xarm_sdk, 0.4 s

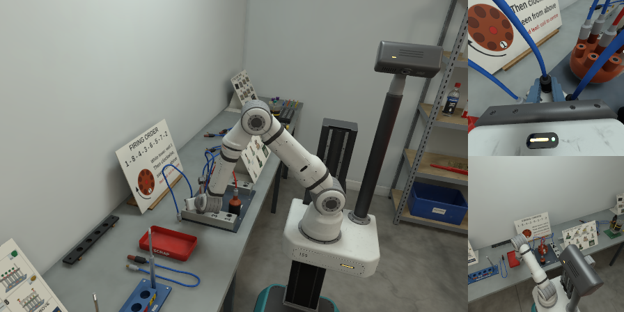R 44 -539 878, -60 -60 -53, -70 71 -2, 20. Base. Camera 1143 -61 1716, -86 -24 -45, -30 95 6
arm.set_servo_cartesian([44.3, -538.9, 877.7, -178.4, -58.1, -136.7])
arm.set_gripper_position(157)
base.move(0.0, 0.0, 0.0)

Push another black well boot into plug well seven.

arm.set_servo_cartesian([43.2, -540.5, 861.6, -178.5, -57.0, -136.6])
arm.set_gripper_position(3)
base.move(-0.1, 0.0, 0.0)
